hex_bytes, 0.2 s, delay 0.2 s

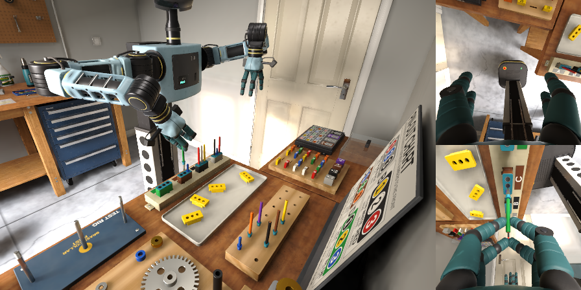R -98 318 636, 37 82 44, -77 0 64, 2, tips 19 -9 131, 19 9 131, -19 5 126, -19 -5 126. L 152 221 963, 0 100 0, -48 0 -88, 112, tips 19 66 131, 19 -66 131, -19 -66 131, -19 66 131. Base. Camera 482, 1 46 89, 100 -2 0

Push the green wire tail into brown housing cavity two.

826802836800800800FFF800800800800800800800800800800800800800800800800800800000800800800800800800800800800800800800800800800
